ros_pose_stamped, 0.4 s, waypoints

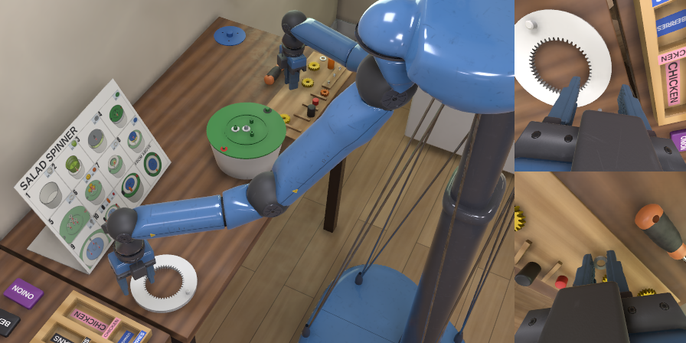R 523 -321 46, 0 0 -100, 80 -60 0, 20. L 510 521 57, 0 0 -100, 51 86 0, 56. Base. Camera -179 1187 1458, 32 -59 -74, -88 -48 0
right_pose: {position: {x: 0.5227, y: -0.3207, z: 0.0461}, orientation: {x: 0.895, y: 0.445, z: 0.000, w: 0.001}}
right_gripper: {position: 0.0202}
left_pose: {position: {x: 0.5098, y: 0.5210, z: 0.0566}, orientation: {x: 0.264, y: 0.965, z: 0.000, w: 0.002}}
left_gripper: {position: 0.0562}
base: {forward: 0.0000, left: 0.0000, turn_left: 0.000}

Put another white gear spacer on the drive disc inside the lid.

right_pose: {position: {x: 0.5164, y: -0.2007, z: 0.1235}, orientation: {x: 0.828, y: 0.561, z: 0.002, w: 0.001}}
right_gripper: {position: 0.0002}
left_pose: {position: {x: 0.5093, y: 0.5215, z: 0.0567}, orientation: {x: 0.264, y: 0.965, z: 0.000, w: 0.003}}
